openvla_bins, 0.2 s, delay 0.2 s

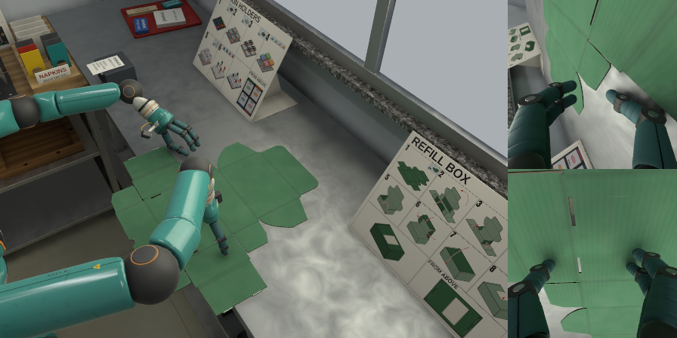R -109 161 1139, 7 66 75, -55 -60 58, 110, tips 0 -65 145, 12 65 146, -12 59 147. L -195 -61 1332, 69 70 18, -54 33 77, 42, tips 0 29 144, 12 -31 146, -12 -31 146. Base. Camera 948, 0 -70 -72

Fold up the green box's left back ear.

128 128 128 128 128 128 222 128 128 128 128 128 128 128 128 128 131 130 126 128 128 128 101 128 129 128 128 128 128 128 128 128 128 128 128
